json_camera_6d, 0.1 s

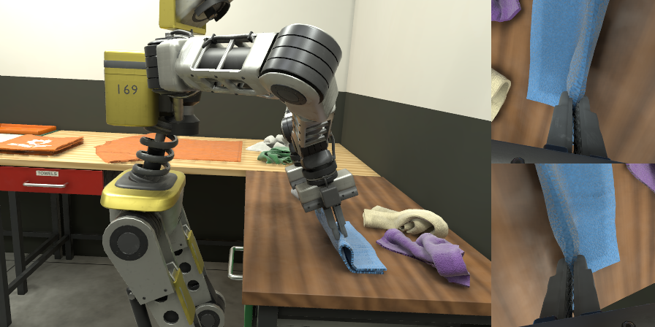R 195 143 828, 33 92 22, 94 -33 -5, 4. L 189 107 984, 33 92 22, -94 33 5, 4. Base. Camera 1184, 5 -97 -22
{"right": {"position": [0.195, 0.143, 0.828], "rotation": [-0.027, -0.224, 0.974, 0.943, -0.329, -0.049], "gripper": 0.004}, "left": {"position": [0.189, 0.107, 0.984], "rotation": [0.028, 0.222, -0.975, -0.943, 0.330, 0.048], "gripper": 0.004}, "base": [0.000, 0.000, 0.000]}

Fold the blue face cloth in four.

{"right": {"position": [0.179, 0.156, 0.830], "rotation": [-0.027, -0.228, 0.973, 0.922, -0.382, -0.064], "gripper": 0.001}, "left": {"position": [0.173, 0.120, 0.987], "rotation": [0.028, 0.226, -0.974, -0.922, 0.382, 0.062], "gripper": 0.001}, "base": [0.000, 0.000, 0.000]}
